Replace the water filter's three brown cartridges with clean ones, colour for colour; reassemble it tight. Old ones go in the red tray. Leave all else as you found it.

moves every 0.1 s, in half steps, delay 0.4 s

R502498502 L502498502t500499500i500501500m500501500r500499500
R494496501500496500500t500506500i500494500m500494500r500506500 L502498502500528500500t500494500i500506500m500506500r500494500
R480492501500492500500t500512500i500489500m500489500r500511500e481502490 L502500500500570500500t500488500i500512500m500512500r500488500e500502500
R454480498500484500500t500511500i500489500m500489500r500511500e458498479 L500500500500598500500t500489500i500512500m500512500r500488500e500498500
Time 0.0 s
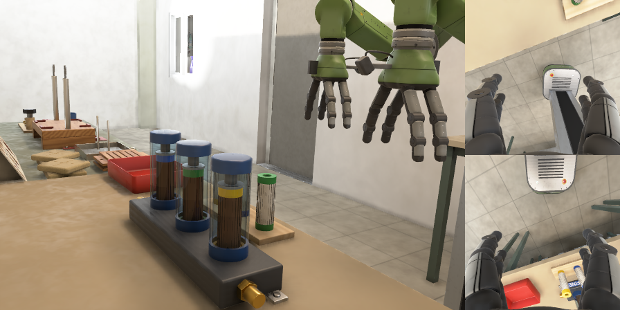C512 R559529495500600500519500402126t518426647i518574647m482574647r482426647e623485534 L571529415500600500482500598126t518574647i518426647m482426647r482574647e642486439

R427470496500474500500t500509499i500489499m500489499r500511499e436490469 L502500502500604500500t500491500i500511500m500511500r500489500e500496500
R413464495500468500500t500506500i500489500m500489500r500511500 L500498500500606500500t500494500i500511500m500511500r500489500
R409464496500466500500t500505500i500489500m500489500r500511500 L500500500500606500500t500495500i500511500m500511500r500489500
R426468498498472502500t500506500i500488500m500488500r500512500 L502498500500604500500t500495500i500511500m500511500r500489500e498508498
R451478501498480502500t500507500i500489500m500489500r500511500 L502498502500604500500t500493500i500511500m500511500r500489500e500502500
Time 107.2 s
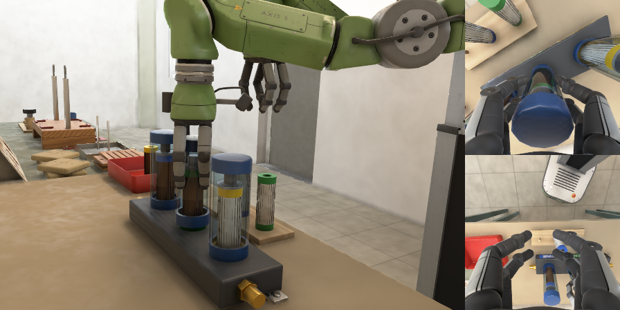C512 R519520471500600500553500415033t518476646i518524646m482524646r482476647e586483498 L487544410500600500523500403036t519525645i518474645m482474645r482526645e564486404

L502496500500388498500
L502496500500388500500
L504496499500390500500
L504496499500390500500
L502496500500390500500
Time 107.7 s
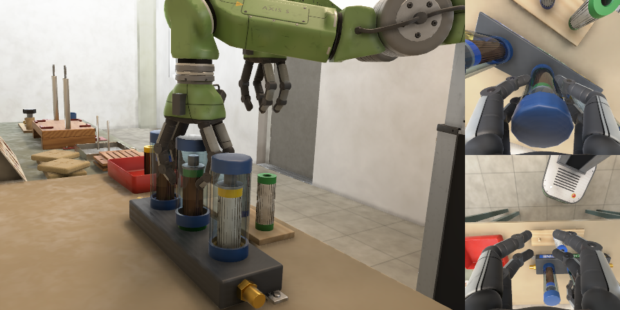C512 R519520471500600500553500415033t518476646i518524646m482524646r482476647e586483498 L487544410500600500596500472036t519525645i518474645m482474645r482526645e564481404

L502496500500390500500e496488499
L504496499500394500500
L504496499500412500500
L502496500500436500500
L502494500500466500500
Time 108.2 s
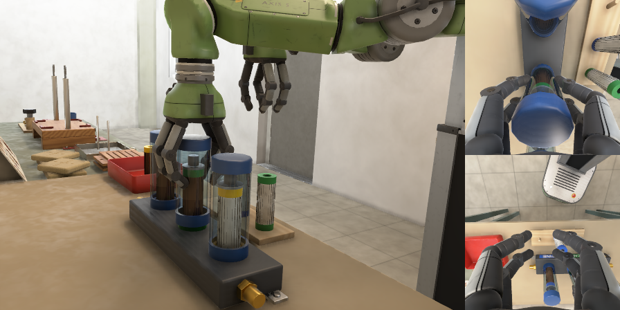C512 R519520471500600500553500415033t518476646i518524646m482524646r482476647e586483498 L487544410500600500572500569036t519525645i518474645m482474645r482526645e565477404

L502490500
L502490500
L502492500
L502494500
hold
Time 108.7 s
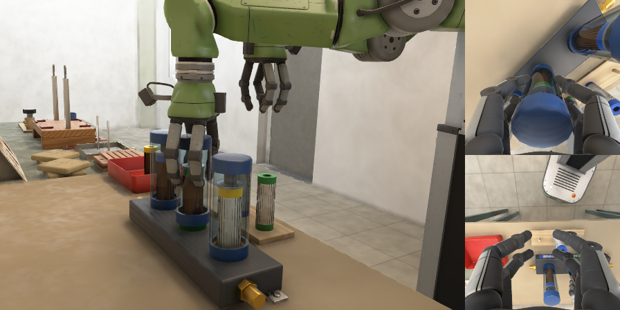C512 R519520471500600500553500415033t518476646i518524646m482524646r482476647e586483498 L487543410500600500520500598036t519525645i518474645m482474645r482526645e564475404

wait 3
L502498502
L502500502
hold
hold
Lt499461479i501553465m501553464r501447463
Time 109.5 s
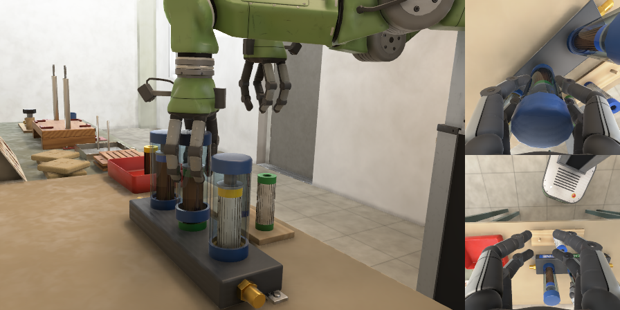C512 R519520471500600500553500415033t518476646i518524646m482524646r482476647e586483498 L487542410500600500521500598036t519525645i518474645m482474645r482526645e564474404

Li501553465m501553464r501447463
L502488500i501553465m501553464r501447463
L502472500i501553465m501553464r501447463
L502450500i501553465m501553464r501447463
L504428501i501553465m501553464r501447463e500474500
L502414502i501553465m501553464r501447463
L502410500i501553465m501553464r501447463
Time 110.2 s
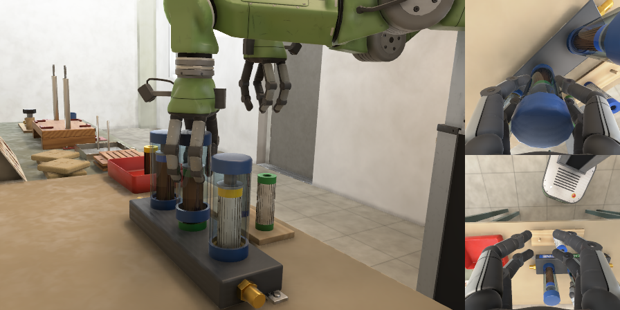C512 R519520471500600500553500415033t518476646i518524646m482524646r482476647e586483498 L487541410500600500521500598036t519525645i518474645m482474645r482526645e564473404

R498500492 L503412495i502553465m502553464r502447463
R491500477 L504416489i502553465m502553464r502447463
R480500455 L507434470i502553465m502553464r502447463
R466498430 L514458444i502553465m502553464r502447463
R455498412 L519478420i502553465m502553464r502447463
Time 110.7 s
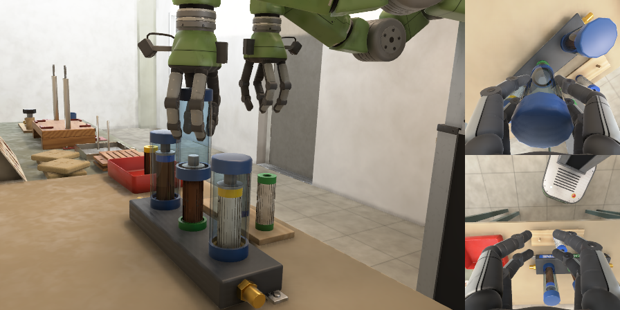C512 R519520471500600500553500415033t518476646i518524646m482524646r482476647e586483498 L487520410499600500521500598036t519525645i518474645m482474645r482526645e564463404

R452498404 L521492403i502553465m502553464r502447463
R454498404e432494446 L523498394i502553465m502553464r502447463
R454498404e436480443 L525498394i502553465m502553464r502447463
R452498404 L526498396i502553465m502553464r502447463
R452498406 L526498396i502553465m502553464r502447463
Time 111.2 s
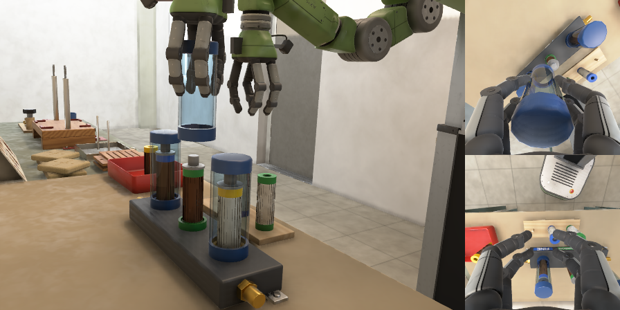C512 R510520454501600501553500415033t518476646i518524646m482524646r482476647e570483488 L490507396500600500521500598036t519525645i518474645m482474645r482526645e566462398

R452498406 L524498396i502553465m502553464r502447463
R452498406 L524498396i502553465m502553464r502447463
R457508417 L522502405i502553465m502553464r502447463
R468524440 L517504422i502553465m502553464r502447463
R481534463e480500476 L515512449i502553465m502553464r502447463
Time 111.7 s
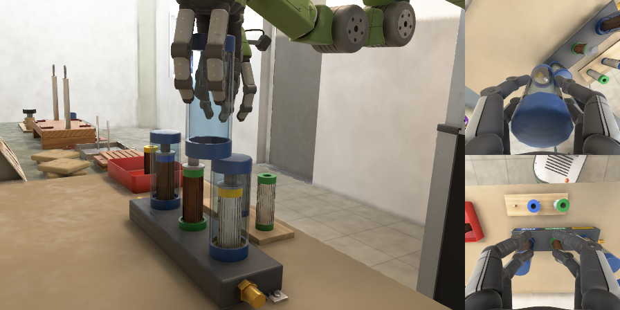C512 R496520427501600501553501415033t518476646i518524646m482524646r482476647e552478471 L496508366500600500521500598036t519525645i518474645m482474645r482526645e568462388

R493536487 L511522477i502553465m502553464r502447463
R500528502 L505520497i502553465m502553464r502447463
Li502553465m502553464r502447463
R501502504 Li502553465m502553464r502447463
L502498502t498462479i502553465m502553464r502447463
